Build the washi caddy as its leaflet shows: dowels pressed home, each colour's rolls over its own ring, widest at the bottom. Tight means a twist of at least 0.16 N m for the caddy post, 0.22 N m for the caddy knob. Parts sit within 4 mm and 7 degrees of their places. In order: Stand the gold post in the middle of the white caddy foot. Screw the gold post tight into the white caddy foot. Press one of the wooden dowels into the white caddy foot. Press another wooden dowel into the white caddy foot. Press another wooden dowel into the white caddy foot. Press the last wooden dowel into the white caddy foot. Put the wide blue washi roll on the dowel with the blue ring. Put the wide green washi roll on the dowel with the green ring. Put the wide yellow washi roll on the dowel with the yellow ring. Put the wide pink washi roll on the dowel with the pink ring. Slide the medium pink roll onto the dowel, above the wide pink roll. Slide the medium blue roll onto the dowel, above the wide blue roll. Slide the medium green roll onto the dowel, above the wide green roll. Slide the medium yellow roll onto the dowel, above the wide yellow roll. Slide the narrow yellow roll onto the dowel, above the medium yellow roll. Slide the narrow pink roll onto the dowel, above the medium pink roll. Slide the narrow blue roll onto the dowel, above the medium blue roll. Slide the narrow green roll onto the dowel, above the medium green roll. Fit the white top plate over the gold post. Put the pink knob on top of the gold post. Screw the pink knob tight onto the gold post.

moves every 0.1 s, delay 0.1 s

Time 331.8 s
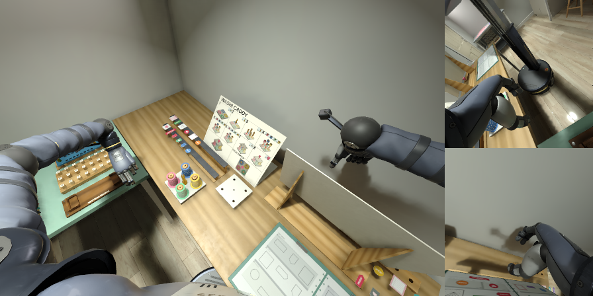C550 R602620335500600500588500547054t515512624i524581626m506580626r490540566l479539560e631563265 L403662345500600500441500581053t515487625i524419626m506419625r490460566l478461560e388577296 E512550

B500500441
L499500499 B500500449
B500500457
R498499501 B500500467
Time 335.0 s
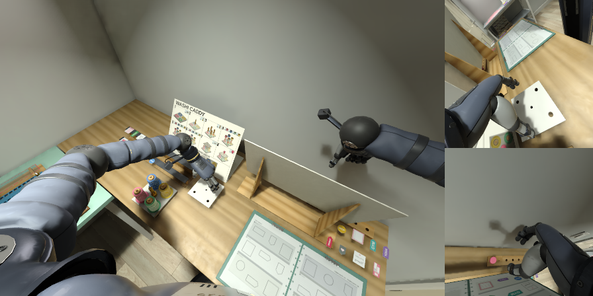C550 R602620336500600500588500547054t515512624i524581626m506580626r490540566l479539560e632563262 L483676345499600500418500557096t515512623i524394624m507394625r490460566l478461560e417592312 E512550

hold
hold
hold
hold
hold
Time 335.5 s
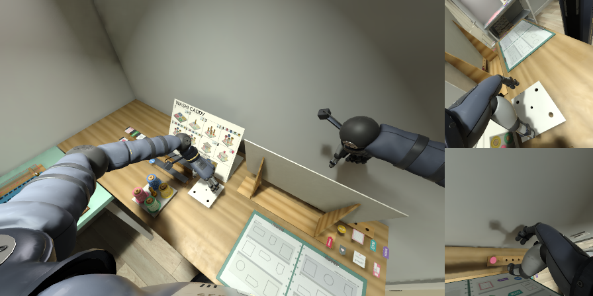C550 R602620336500600500588500547054t515512624i524581626m506580626r490540566l479539560e632563262 L483676345500600500418500557096t515512623i524394624m507394625r490460566l478461560e417592312 E512550

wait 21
Lt500502499i500497499m500499499
Lt500509496i499490495m499493496r500499510l501501503
Lt500517491i498482489m499486492r498484536l500496524
Lt502521486i497483488m498479486r494442548l495467544
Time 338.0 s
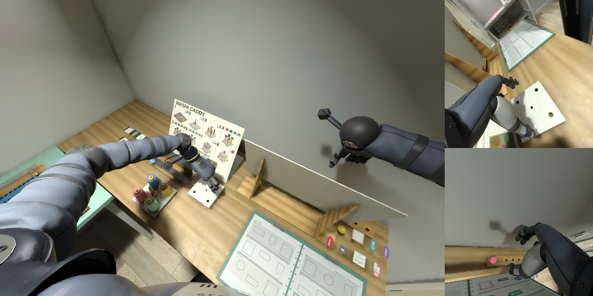C550 R602620336500600500588500547054t515512624i524581626m506580626r490540566l479539560e632563262 L483676345500600500418500557096t515514622i524391623m506392624r490460568l478462560e417592312 E512550

Lt499515488i498486488m498485489r496420531l491427531
Lt499508492i499492492m499490492r499430506l489422505
Lt499503496m499495495r503463492l495444481
Lr502485493l499477482
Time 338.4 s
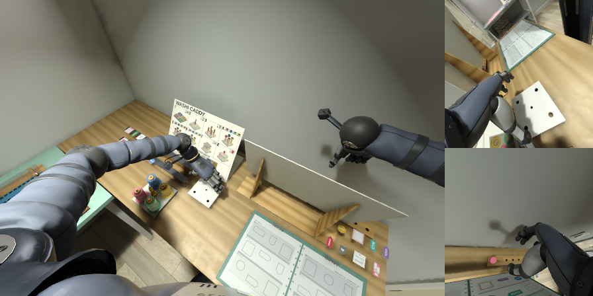C550 R602620336500600500588500547054t515512624i524581626m506580626r490540566l479539560e632563262 L483676345500600500418500557096t515535608i521371608m504372611r486381611l469389597e417592312 E512550

Lr501491495l501492491
L497509500
L495521501500499500500
L496531500
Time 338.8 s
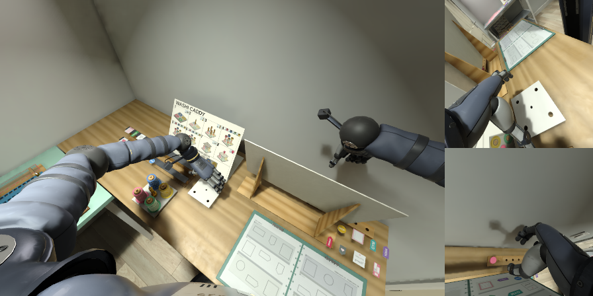C550 R602620336500600500588500547054t515512624i524581626m506580626r490540566l479539560e632563262 L482678345500600500418500557096t515536607i521370607m504370608r488370605l469376584e417592312 E512550

L498535500
L500534500
L501530500
L500519499
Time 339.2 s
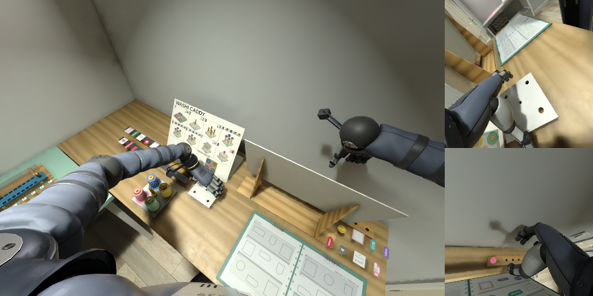C550 R602620336500600500588500547054t515512624i524581626m506580626r490540566l479539560e632563262 L481694345500600499417501556096t515536606i521370607m504370608r488370604l469375584e428602309 E512550

L500507500
hold
hold
hold
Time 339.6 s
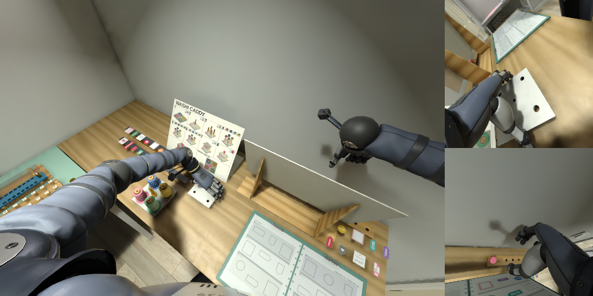C550 R602620336500600500588500547054t515512624i524581626m506580626r490540566l479539560e632563262 L481697345500600500417500556096t515536606i521370607m504370608r488370604l469375584e429603309 E512550

hold
Lt500495505i500505505m500505505r500505504l501503504
hold
Li500505504r500504504
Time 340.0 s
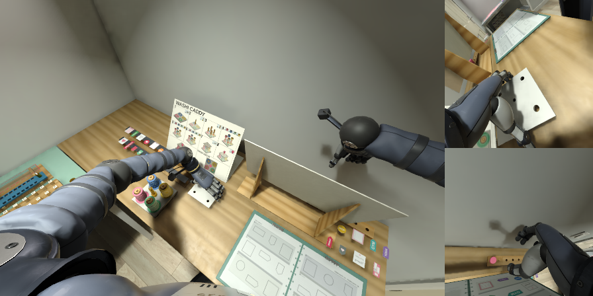C550 R602620336500600500588500547054t515512624i524581626m506580626r490540566l479539560e632563262 L481697345500600500417500556096t515533610i521373610m504373612r488373607l470377586e429603309 E512550

Lt500497503i500502501m500505504r500504504l501504505
Lm500505504r500504504l501505505
Lt500497502m500505504r500505504l501505505
Lt500497501m500505504r500505504l501504504
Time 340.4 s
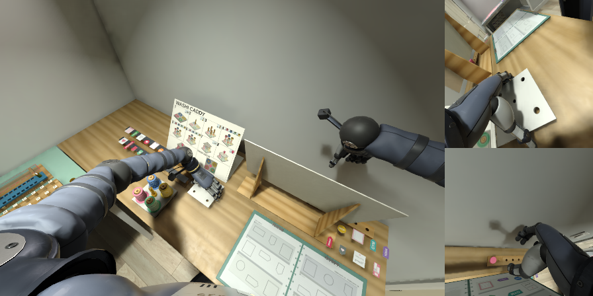C550 R602620336500600500588500547054t515512624i524581626m506580626r490540566l479539560e632563262 L481697345500600500417500556096t515530613i521375611m504378616r488377611l471382591e429603309 E512550

Lt500497502m500506504r500506504l501503503
Lt500498501m500506504r500501500l500504504
Lt500502499m500501500r500502501l500502502
Lt500498500i500502501m500500499
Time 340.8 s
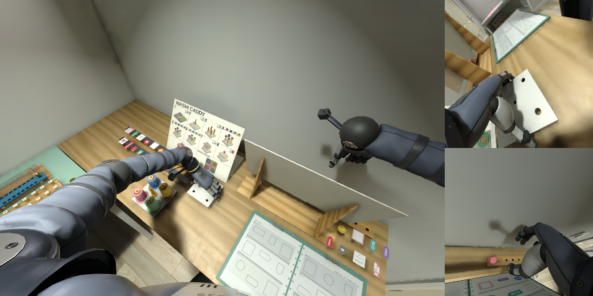C550 R602620336500600500588500547054t515512624i524581626m506580626r490540566l479539560e632563262 L481697345500600500417500556096t515528614i521375611m504383620r488380614l472387596e429603309 E512550

Lt500494503i500504502m500501499
Lt500490505i500506504m500504501r500502501l500502501
hold
Li500504503m500505502r500503501
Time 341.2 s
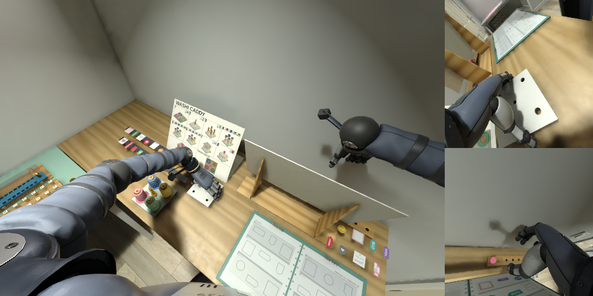C550 R602620336500600500588500547054t515512624i524581626m506580626r490540566l479539560e632563262 L481697345500600500417500556096t516525616i521379614m504384619r487381614l472389597e429603309 E512550

Lt499494503i500505503m500506503l500501501
hold
L499495500t499493503m500506502l500502502e495494503
L499483500i500504502
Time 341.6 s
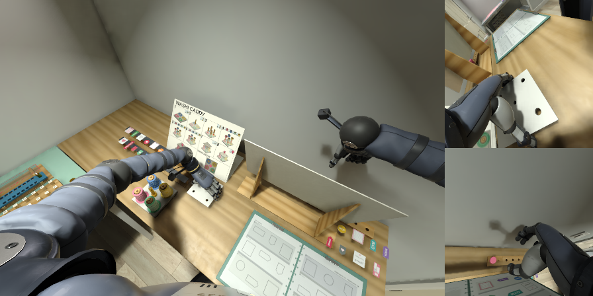C550 R602620336500600500588500547054t515512624i524581626m506580626r490540566l479539560e632563262 L481696345500600500417500556096t516524616i521381615m504385620r487382614l472389598e428602310 E512550

L500469500
L500454500
L498448499
L494455499t497496502m501506502r500503501e474474502
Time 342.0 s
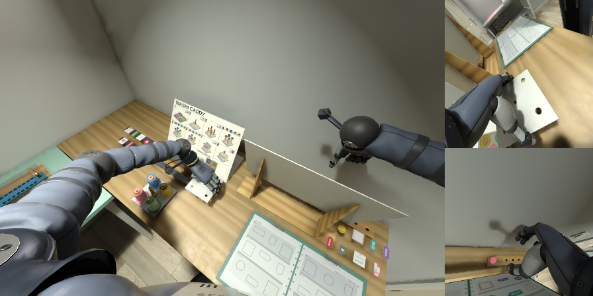C550 R602620336500600500588500547054t515512624i524581626m506580626r490540566l479539560e632563262 L481678345500600500417500556096t517522617i521380615m504385620r487382614l472390599e417593311 E512550

L485469498
L470482497
L455491496500499500500
L444496494
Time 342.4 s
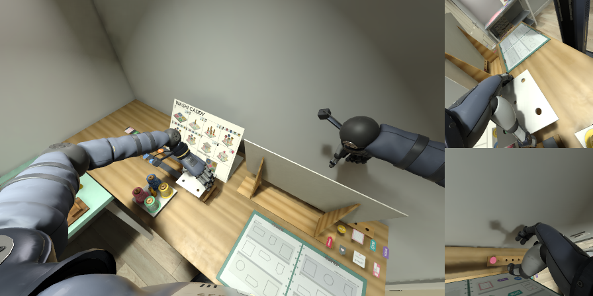C550 R602620336500600500588500547054t515512624i524581626m506580626r490540566l479539560e631563262 L468669344500600500417500556096t515523617i521380615m504385621r487382614l472391599e404586308 E512550

L438499494e468488480
L437500494e472487481
L439500494e475489480
L441500494t498496501r501503502e479491482
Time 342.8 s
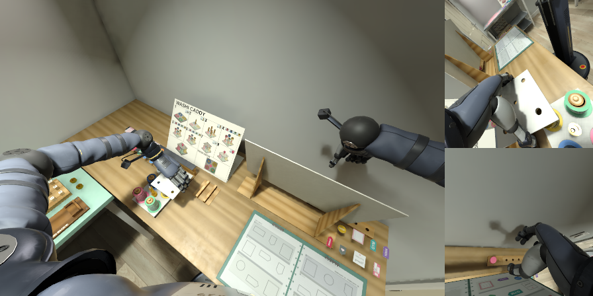C550 R602620336500600500588500547054t515512624i524581626m506580626r490540566l479539560e632563262 L442669341500600501417500556096t515523617i521380615m504385621r487382614l472391599e392581299 E512550

L447500494499499500500e484493486
L459500496e489494489
L474500497t498497501r500505502
L488500499
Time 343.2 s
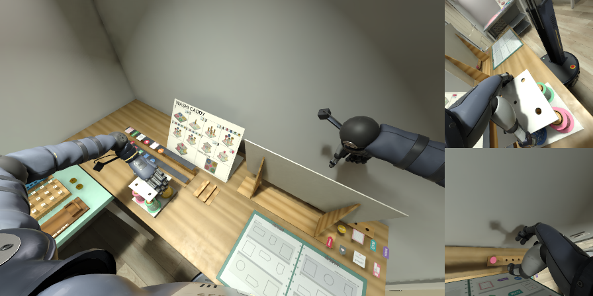C550 R602620336500600500588500547054t515512624i524581626m506580626r490540566l479539560e632563262 L424669339501600500416501555096t516522617i521380615m504385621r488382615l472391599e387579294 E512550

Lr500506503
L501500500500500501500
L501499500
hold
